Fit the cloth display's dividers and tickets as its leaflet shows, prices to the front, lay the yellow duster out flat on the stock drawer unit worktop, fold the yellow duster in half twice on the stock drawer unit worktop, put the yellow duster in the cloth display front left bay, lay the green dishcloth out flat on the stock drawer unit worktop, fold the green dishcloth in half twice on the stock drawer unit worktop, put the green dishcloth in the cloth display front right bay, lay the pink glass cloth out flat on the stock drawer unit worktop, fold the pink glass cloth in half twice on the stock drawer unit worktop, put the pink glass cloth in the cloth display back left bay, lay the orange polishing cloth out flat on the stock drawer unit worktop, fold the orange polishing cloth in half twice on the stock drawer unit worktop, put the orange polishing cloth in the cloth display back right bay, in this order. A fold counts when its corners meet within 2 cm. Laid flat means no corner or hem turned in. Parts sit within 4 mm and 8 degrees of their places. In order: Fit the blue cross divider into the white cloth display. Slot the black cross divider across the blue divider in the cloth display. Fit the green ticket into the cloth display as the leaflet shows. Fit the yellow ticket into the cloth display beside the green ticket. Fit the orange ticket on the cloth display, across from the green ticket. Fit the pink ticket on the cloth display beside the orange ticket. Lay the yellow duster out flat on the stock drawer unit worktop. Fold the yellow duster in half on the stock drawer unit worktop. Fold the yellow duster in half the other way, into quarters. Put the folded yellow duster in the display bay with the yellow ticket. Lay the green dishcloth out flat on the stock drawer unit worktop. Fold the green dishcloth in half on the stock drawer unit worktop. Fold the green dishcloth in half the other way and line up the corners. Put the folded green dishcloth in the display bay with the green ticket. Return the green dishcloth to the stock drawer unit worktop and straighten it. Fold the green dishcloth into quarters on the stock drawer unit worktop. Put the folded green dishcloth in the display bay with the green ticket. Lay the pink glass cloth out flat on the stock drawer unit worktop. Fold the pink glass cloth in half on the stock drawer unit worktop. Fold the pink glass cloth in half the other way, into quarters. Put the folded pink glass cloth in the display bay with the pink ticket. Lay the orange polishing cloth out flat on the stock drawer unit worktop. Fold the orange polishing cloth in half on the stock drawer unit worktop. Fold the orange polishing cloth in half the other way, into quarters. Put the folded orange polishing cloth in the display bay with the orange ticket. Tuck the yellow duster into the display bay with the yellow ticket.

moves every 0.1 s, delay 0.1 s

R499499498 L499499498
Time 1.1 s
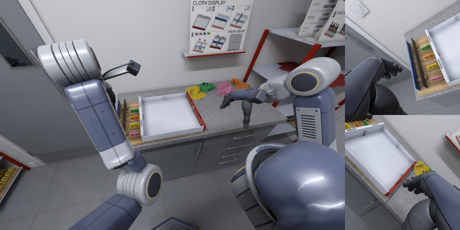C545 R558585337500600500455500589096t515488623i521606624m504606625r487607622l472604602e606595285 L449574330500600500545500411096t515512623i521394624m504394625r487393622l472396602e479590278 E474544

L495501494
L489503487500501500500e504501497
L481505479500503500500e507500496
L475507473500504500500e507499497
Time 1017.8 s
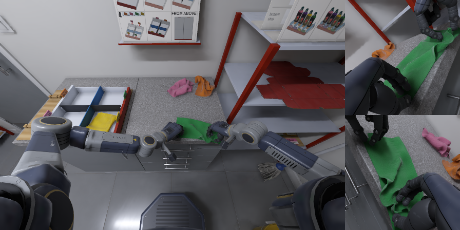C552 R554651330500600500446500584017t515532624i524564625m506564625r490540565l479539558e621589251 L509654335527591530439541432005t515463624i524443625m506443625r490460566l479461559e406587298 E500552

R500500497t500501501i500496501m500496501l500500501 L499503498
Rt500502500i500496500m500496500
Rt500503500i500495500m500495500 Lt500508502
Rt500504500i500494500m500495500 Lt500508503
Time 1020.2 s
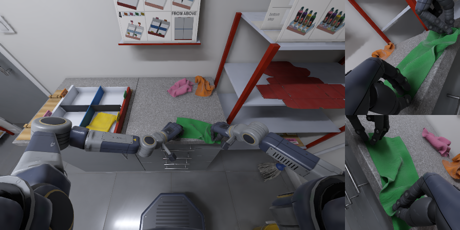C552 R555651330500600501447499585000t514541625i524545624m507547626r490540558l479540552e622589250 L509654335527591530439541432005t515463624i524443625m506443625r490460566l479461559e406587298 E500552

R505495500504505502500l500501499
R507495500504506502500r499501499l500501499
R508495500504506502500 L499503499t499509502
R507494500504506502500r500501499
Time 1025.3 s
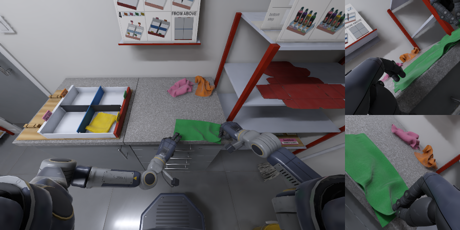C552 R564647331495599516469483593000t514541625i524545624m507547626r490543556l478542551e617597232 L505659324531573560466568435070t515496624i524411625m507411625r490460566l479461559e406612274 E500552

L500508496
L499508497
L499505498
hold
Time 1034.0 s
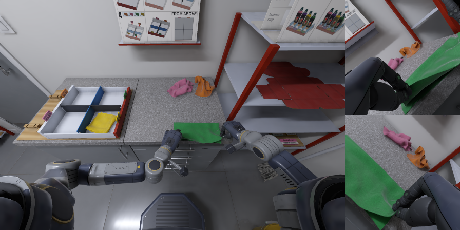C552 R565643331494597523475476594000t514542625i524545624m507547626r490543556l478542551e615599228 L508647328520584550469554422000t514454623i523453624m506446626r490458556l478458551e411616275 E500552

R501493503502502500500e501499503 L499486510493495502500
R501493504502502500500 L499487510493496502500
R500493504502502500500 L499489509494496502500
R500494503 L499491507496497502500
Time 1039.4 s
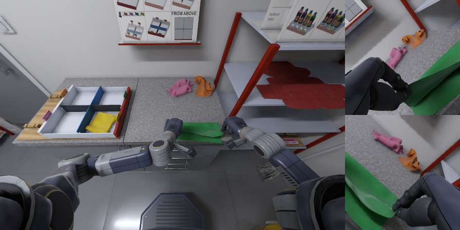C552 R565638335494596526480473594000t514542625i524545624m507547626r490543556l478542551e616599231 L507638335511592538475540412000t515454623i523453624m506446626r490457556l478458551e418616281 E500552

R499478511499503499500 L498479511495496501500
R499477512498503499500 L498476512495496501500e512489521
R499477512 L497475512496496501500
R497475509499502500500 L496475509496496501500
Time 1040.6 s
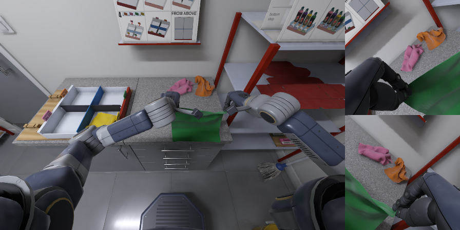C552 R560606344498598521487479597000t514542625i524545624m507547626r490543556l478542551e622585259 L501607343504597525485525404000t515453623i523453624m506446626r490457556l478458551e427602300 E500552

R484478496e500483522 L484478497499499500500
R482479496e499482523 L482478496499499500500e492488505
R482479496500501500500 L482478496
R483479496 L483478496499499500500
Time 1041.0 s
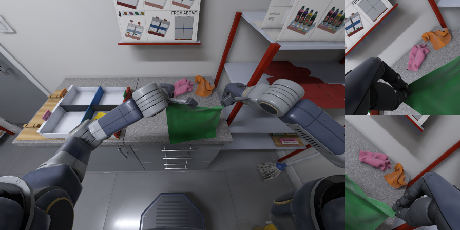C552 R554598343497598521487479597000t514542625i524545624m507547626r490543556l478542551e622579266 L495598342503597523486523404000t515453623i523453624m506446626r490457556l478458551e425598302 E500552

R483480496 L483479496
R481482496 L481482497499500501500
R479485496 L479486496499500501500
R476490496 L476490496
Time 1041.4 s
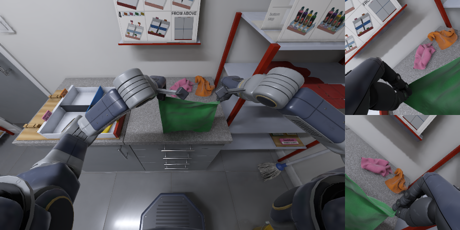C552 R546589341498598521488479597000t514542625i524545624m507547626r490543556l478542551e618571279 L487589341503598521487521403000t515453623i523453624m506446626r490457556l478458551e421594303 E500552

R474494496e486485526 L474494496
R473495496 L473496496e480502488
R473495496 L473495496e475497487
R473495496 L474495496e472493486
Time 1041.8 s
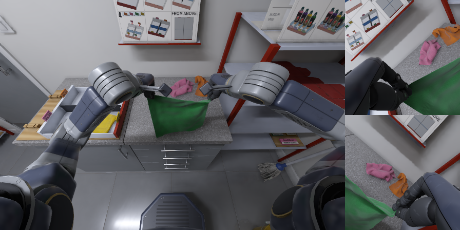C552 R535586340498598521488479597000t514542625i524545624m507547626r490543556l478542551e612566290 L476586339503598521487521403000t515453623i523453624m506446626r490457556l478458551e412594298 E500552

R475495496 L475496496e472491485
R480496496 L480497496e477493487
R486497497 L486497498e484494490
R493498498 L494498498
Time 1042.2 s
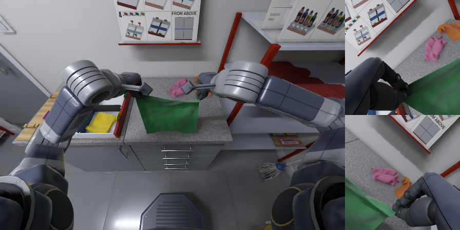C552 R525584339498598521488479597000t514542625i524545624m507547626r490543556l478542551e605562298 L466585338502598521487521403000t515453623i523453624m506446626r490457556l478458551e402591292 E500552

L499499498
hold
hold
hold
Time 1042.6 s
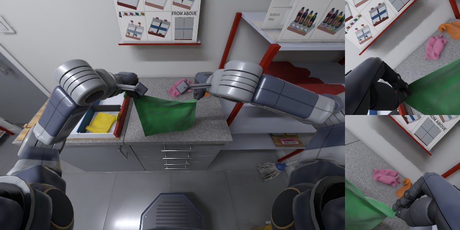C552 R524584339498598521488479597000t514542625i524545624m507547626r490543556l478542551e604562299 L465585338502598521487521403000t515453623i523453624m506446626r490457556l478458551e402591292 E500552

hold
hold
hold
R501499498500501500500
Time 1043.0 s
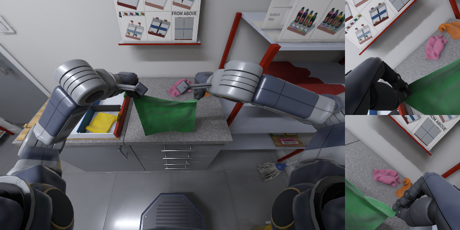C552 R524584339498598521488479597000t514542625i524545624m507547626r490543556l478542551e604562299 L465585338502598521487521403000t515453623i523453624m506446626r490457556l478458551e402591292 E500552

hold
hold
L500499499
hold
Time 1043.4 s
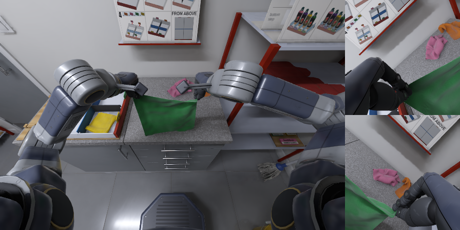C552 R524584338498598521489479597000t514542625i524545624m507547626r490543556l478542551e604562299 L465585338502598521487521403000t515453623i523453624m506446626r490457556l478458551e402591292 E500552

R500500499
hold
hold
hold
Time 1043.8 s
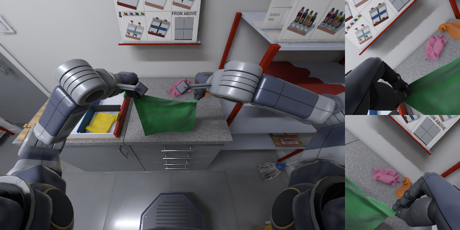C552 R524584339498598521489479597000t514542625i524545624m507547626r490543556l478542551e604562299 L465585338502598521487521403000t515453623i523453624m506446626r490457556l478458551e402591292 E500552

hold
hold
hold
R500503493 L500503493e494497496
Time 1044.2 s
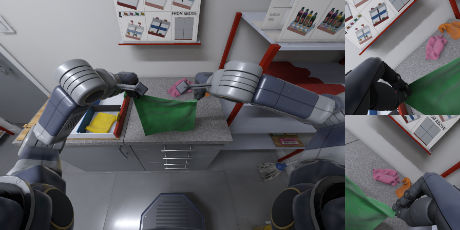C552 R524584338498598521489479597000t514542625i524545624m507547626r490543556l478542551e604562299 L465585338502598521487521403000t515453623i523453624m506446626r490457556l478458551e402591292 E500552

R500507487 L500507487e488495492
R500510480500501500500 L499511480500499500500e487497489
R500513475500502500500 L500513475e486496487
R500515474 L500514473e489500487
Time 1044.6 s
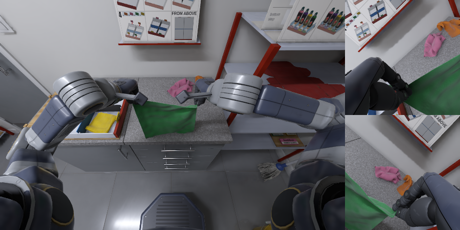C552 R524589331498598521490479597000t514542625i524545624m507547626r490543556l478542551e604564299 L465589331502598521488521403000t515453623i523453624m506446626r490457556l478458551e396589287 E500552

R501516475500501500500 L499515475500499500500e489500487
R501518480499501499500 L499519481499499500500e488500485
R500521486499501499500 L500522486e491505483
R500525492499501500500 L500526491498500500500e495513482
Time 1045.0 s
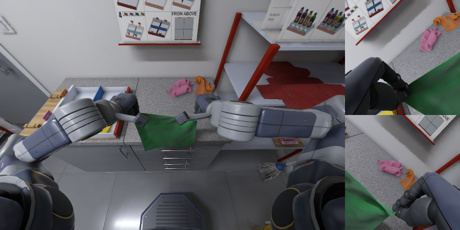C552 R525597323499598520492480598000t514542625i524545624m507547626r490543556l478542551e604567299 L465598322502598521489521403000t515453623i523453624m506446626r490457556l478458551e392590281 E500552

R500528496498501500500 L501528496498500500500e497517480
R501529497498500500500 L501529498498500500500e498517479
R501528499 L501528499
R500524506498500500500 L500523505499500500500e502517483
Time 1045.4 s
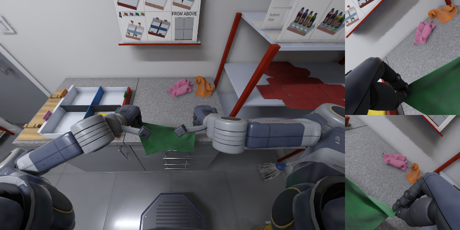C552 R525610322499598518492482598000t514542625i524545624m507547626r490543556l478542551e605573296 L465610321502598518489518402000t515453623i523453624m506446626r490457556l478458551e391597272 E500552

R500519514 L500519513498500500500e504513491
R500515520498500500500 L500516521
R500514524 L500514525499500501500
R500513526499500500500e500501499 L500513525498500501500
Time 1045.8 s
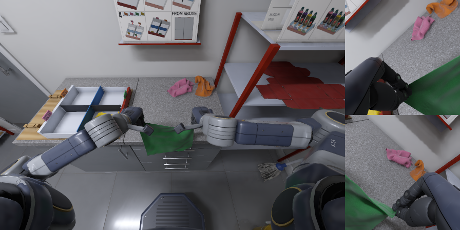C552 R525618330499599515492485599000t514542625i524545624m507547626r490543556l478542551e606576295 L465618330501599515488515402000t515453623i523453624m506446626r490457556l478458551e393601270 E500552

R501513525499500500500e499500501 L500513525
R500514524499500500500e498502501 L500514524499500500500
R500515523499500500500e497505502 L500515523
R500516523499500500500e496505502 L500515522499500499500
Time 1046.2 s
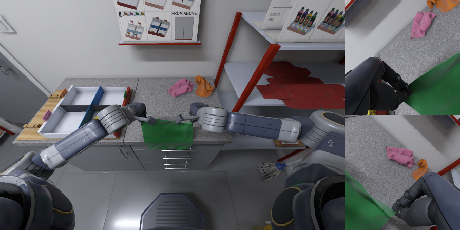C552 R524624341500599513492487599000t514542625i524545624m507547626r490543556l478542551e605576295 L465625341501599513488513402000t515453623i523453624m506446626r490457556l478458551e394601273 E500552

R500517522499500500500e495506503 L500516522
R500515522499500500500e495505503 L501516523499500500500
R501515523e494505504 L501517523
R501515524499500500500e493504505 L500515523
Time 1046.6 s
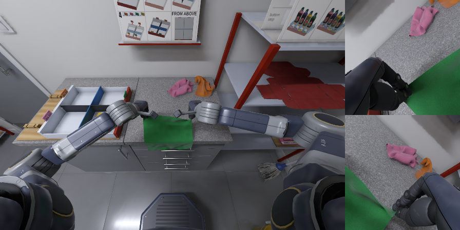C552 R525632352500599511492489599000t514542624i524545624m507547626r490543556l478542551e603579297 L465632351501599510488511401000t515453623i523453624m506446626r490457556l478458551e397601277 E500552

R500516523e492505505 L499515523500500500500
R500515523e492505506 L499515523
R500515523e491505506 L500515524500500500500
R500514524500500500500e490505507 L500515524
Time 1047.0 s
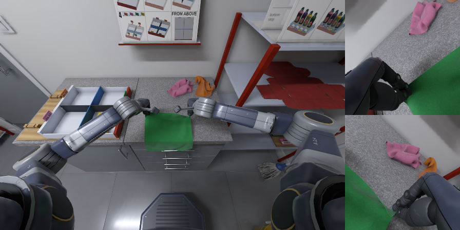C552 R525639363500600509492491599000t514542624i524545624m507547626r490543556l478542551e599581299 L465639362501600510488510401000t515453623i523453624m506446626r490457556l478458551e400601281 E500552

R500514524e489504507 L500514524500500500500
R500513525e488504508 L501513524499500500500
R500510525499500501500e487502509 L501509525
R500508526e486501509 L500507526
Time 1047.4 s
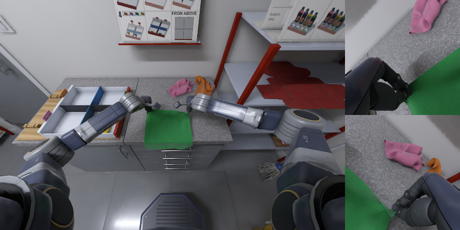C552 R524645374500600508492492599000t514542624i524545624m507547626r490543556l478542551e594582303 L465645373501600508488508401000t515453623i523453624m506446626r490457556l478458551e404600288 E500552

R501506527500501500500e484499510 L500506527500500500500
R500506527e483499510 L500506527
R500505527500500500500e482500510 L500506527500500500500
R500506527e480500510 L500506527
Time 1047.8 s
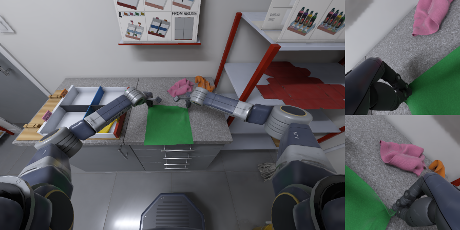C552 R524648386500600507492493599000t514542624i524545624m507547626r490543556l478542551e586582307 L465649386501600507488507401000t515453623i523453624m506446626r490457556l478458551e410596295 E500552

R500506526 L500505526
R500504520 L500504520
R501502513 L500502513
R501500506 L500500506
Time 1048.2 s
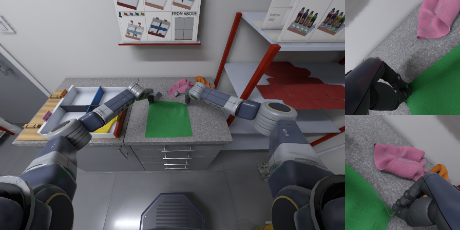C552 R524651396500600506492494599000t514542624i524545624m507547626r490543556l478542551e580582309 L465651395501600507488507401000t515453623i523453624m506446626r490457556l478458551e416594300 E500552

hold
hold
hold
R500500499
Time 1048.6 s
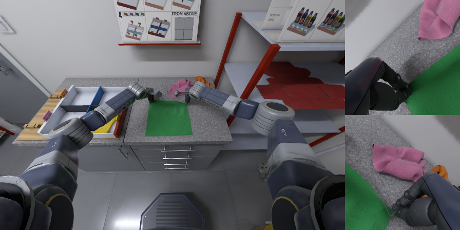C552 R524651396500600507492493599000t514542624i524545624m507547626r490543556l478542551e579582310 L465651396501600507488508401000t515453623i523453624m506446626r490457556l478458551e417594300 E500552

hold
hold
hold
R500494495501500500500 L500495495
R501489492502500500500 L500489492501500500500
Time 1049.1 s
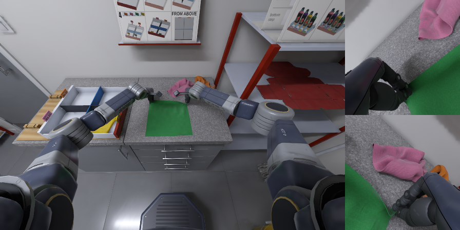C552 R524651396500600507492493599000t514542624i524545624m507547626r490543556l478542551e579582310 L465651396501600508488508401000t515453623i523453624m506446626r490457556l478458551e417594300 E500552

R501483490503500500500 L500484490503501500500
R501480488503500500500e513492497 L500481488504501499500
R501480486503500500500e514492496 L501481485504501499500e486499493
R501482485504500500500e514495494 L501482484504501500500
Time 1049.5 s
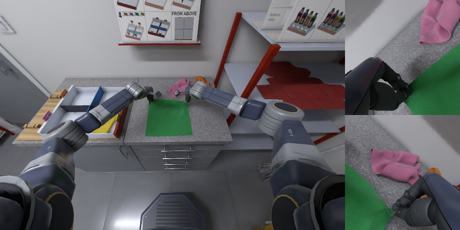C552 R525643392500599512492488599000t514542624i524545624m507547626r490543556l478542551e586579308 L465644391502599512487512402000t515453623i523453624m506446626r490457556l478458551e410594296 E500552

R501483483504499501500e514496493 L501482483504501500500
R501483482504499501500 L501483481503501499500
R502483482504499500500 L500483481504501499500
R501484482504499500500 L500485480504501499500
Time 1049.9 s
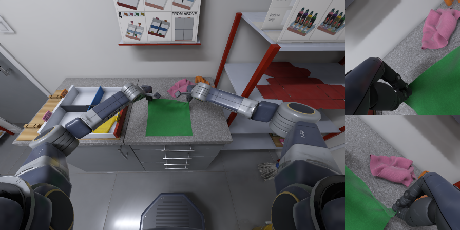C552 R525637386498599517491483598000t514542624i524545624m507547626r490543556l478542551e591578305 L465637385502598517486518403000t515453623i523453624m506446626r490457556l478458551e406595292 E500552

R500488480504499500500 L500489479504501499500
R500493477504499500500 L500492478503501500500
R501494476504500501500e512503490 L500493477503501500500
R501494476503500501500 L499493476504501499500
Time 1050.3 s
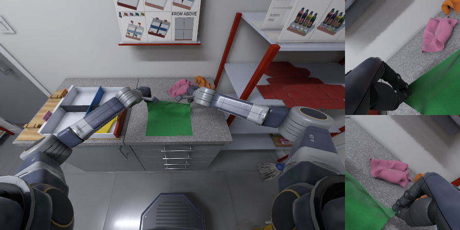C552 R525631377498597524490476596000t514542624i524545624m507547626r490543556l478542551e599579299 L465632376504597524485524404000t515453623i523453624m506446626r490457556l478458551e401600284 E500552

R501494476503499500500 L499495476504501499500e492508483
R501495476504499500500 L500496476503501500500
R501500477504499500500 L501500476503501500500
R501505477503499500500e507509489 L500504476504501499500
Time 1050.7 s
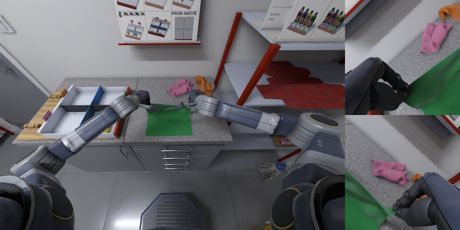C552 R526628367497595530489470595000t514542624i524545624m507547626r490543556l478542551e604582294 L465629366505595530484530406000t515453623i523453624m506446626r490457556l478458551e398604275 E500552

R500507477504499501500e506510488 L500507476504501499500
R499506476504499500500 L500507476504501499500
R500508477504499500500 L500507477504501499500
R501510479504499501500 L500509478503501500500
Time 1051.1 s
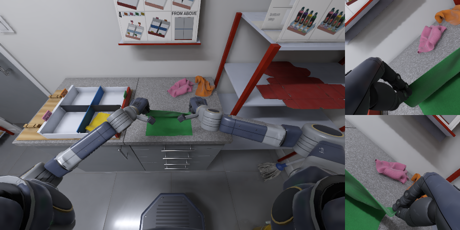C552 R526632357496593536488464593000t514542624i523545624m507547626r490543556l478542551e606587288 L465632356507593536483536408000t515453623i523453624m506446626r490457556l478458551e398611262 E500552

R501513481503500501500 L500513480503501500500e501509474
R501516482503499500500 L500516482503501499500e502508473
R501517483503499500500 L500517483503500499500e503508473
R501516484503499500500 L500517484503500499500e504507475
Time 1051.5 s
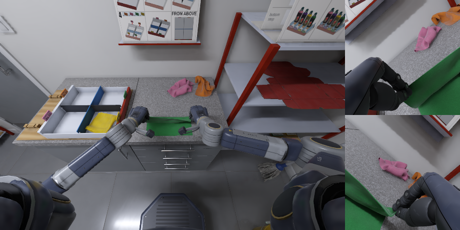C552 R526638350495591540487459590000t514542624i523545624m507547626r490543556l478542551e608594281 L465638348508591540482541411000t515453623i523453624m506446626r490457556l478458551e399615250 E500552

R500513487 L500513487502501500500e503504480
R500509491501500501500 L500509491501501500500e502502487
R500505496501500500500 L499505495
hold
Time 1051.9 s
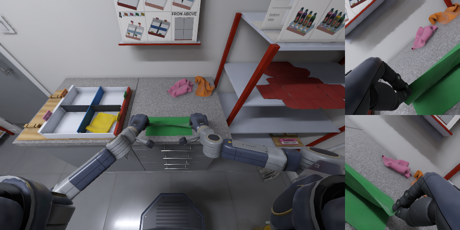C552 R526643346494590543487457589000t514542624i523545624m507547626r490543556l478542551e608597278 L465644344509590543482544412000t515453623i523453624m506446626r490457556l478458551e400616243 E500552

R500500499 L500500499500500500500
hold
hold
L500499499
hold
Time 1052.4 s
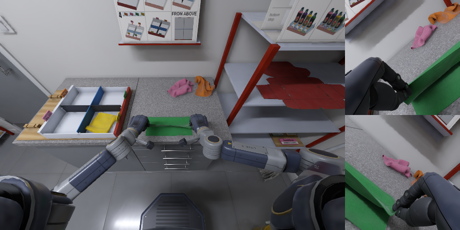C552 R526643345494590543486457589000t514542624i523545624m507547626r490543556l478542551e608597278 L465644344509590543482544412000t515453623i523453624m506446626r490457556l478458551e400616243 E500552

R500501498501500501500 L500502498501500500500
R500504497 L500505496
R500507495501499500500 L500507494501500500500
R501509494502499500500 L500508493502500500500
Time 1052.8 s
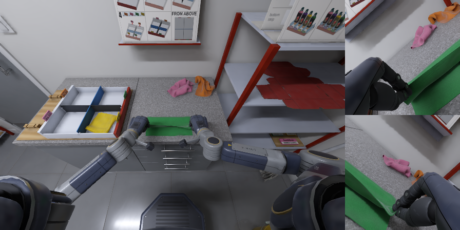C552 R526645344493590544486456589000t514542624i523545624m507547626r490543556l478542551e608598276 L465646342509589544482545412000t515453623i523453624m506446626r490457556l478458551e401617240 E500552

R501510494502499500500 L499509493502500499500
R500510494502499500500 L500509492502500499500e499499492
R500509494 L500509492e497498496
R499509493 L500509494e497497498
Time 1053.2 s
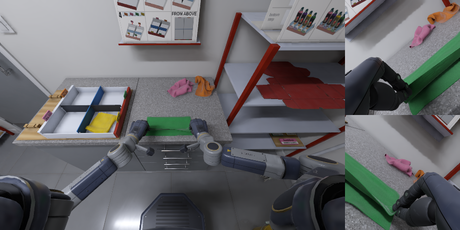C552 R526649342493588546485453587000t514542624i523545624m507547626r490543556l478542551e608601273 L465650340509588546482547414000t515453623i523453624m506446626r490457556l478458551e401617236 E500552

R500507494 L500507495e497497500
R500505496 L500504496e496497501
L500502497
R500500499
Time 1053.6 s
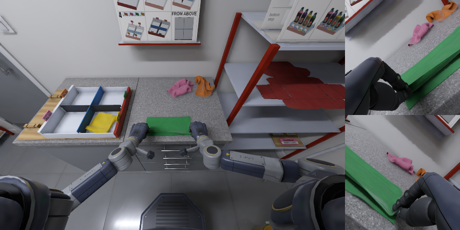C552 R526652341493588546485453587000t514542624i523545624m506547626r490543556l478542551e608602272 L465652338509588546482547414000t515453623i523453624m506446626r490457556l478458551e400616236 E500552

hold
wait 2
R500499496t502517494i498496498m499493496 L500499496t502489495i499505498m500508495r500500501l500500501
R501500493t502510497i499500500m499498498r500498503l501498502 L500499493t501496498i500500499m500505497r500501502l501502504e494495501
R502501490t501494500i501512502m501512501r500499505l501498506 L499500491t500512501i502485502m500493499r500502505l501502506e492493501
